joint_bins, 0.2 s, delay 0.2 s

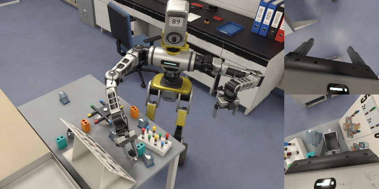R joints 85 19 -97 49 -70 47 -31, 668 -73 96, 36 48 -80, 80 -60 0, 40. L joints -6 82 20 128 -87 106 -116, 300 370 173, 0 0 -100, -46 89 0, 110. Torso joints 382. Base. Camera 1452 186 1202, -74 -20 -64, -27 96 2

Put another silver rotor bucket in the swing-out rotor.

134 160 125 163 127 128 128 78 128 128 128 128 128 128 128 255 128 128 128 128
